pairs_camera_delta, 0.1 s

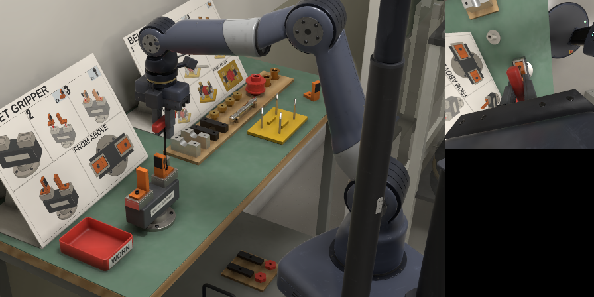R -129 -40 1624, 0 84 54, 89 24 -39, 17. Base. Camera 1934, 1 -85 -53

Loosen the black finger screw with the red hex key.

position x=+0 y=-4 z=-3 rotation rx=+0.1 ry=+0.9 rz=+0.6 grip=-17 | base forward=+0 left=+0 turn_left=+0.0
